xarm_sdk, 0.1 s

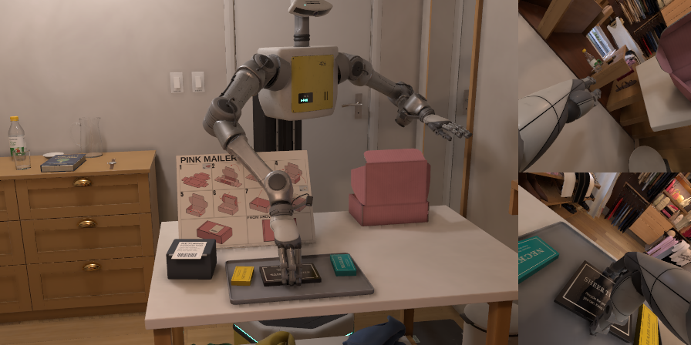R 712 -580 20, 0 -1 -100, 88 -48 1, 95, tips 9 -5 134, 25 106 137, 6 105 135, -11 105 131. L 497 338 193, 37 -5 -93, -92 13 -38, 40, tips 30 -104 101, 29 -155 104, 4 -165 111, -19 -156 105. Base. Camera 1749 -1401 633, -79 55 -25, 58 82 -2
right.set_servo_cartesian([712.4, -580.5, 20.1, 179.6, 0.2, 61.3])
right.set_gripper_position(776)
right.move_thumb(9.4, -5.3, 133.8)
right.move_index(24.8, 106.3, 136.7)
right.move_middle(6.4, 104.9, 135.0)
right.move_ring(-11.0, 105.3, 131.2)
left.set_servo_cartesian([497.0, 338.0, 193.2, -157.9, 0.0, -98.0])
left.set_gripper_position(324)
left.move_thumb(30.4, -104.3, 100.8)
left.move_index(29.3, -155.0, 104.3)
left.move_middle(4.3, -165.2, 110.5)
left.move_ring(-19.1, -156.4, 105.1)
base.move(0.0, 0.0, 0.0)

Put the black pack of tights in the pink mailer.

right.set_servo_cartesian([712.1, -580.0, 24.9, 179.9, 0.1, 61.3])
right.set_gripper_position(654)
right.move_thumb(9.3, 16.9, 135.7)
right.move_index(24.6, 99.0, 138.5)
right.move_middle(6.4, 95.0, 135.1)
right.move_ring(-11.0, 100.9, 132.0)
left.set_servo_cartesian([496.9, 337.9, 193.4, -157.9, 0.0, -98.0])
left.move_thumb(30.5, -104.3, 100.9)
left.move_middle(5.1, -164.4, 111.1)
left.move_ring(-19.3, -156.1, 105.3)
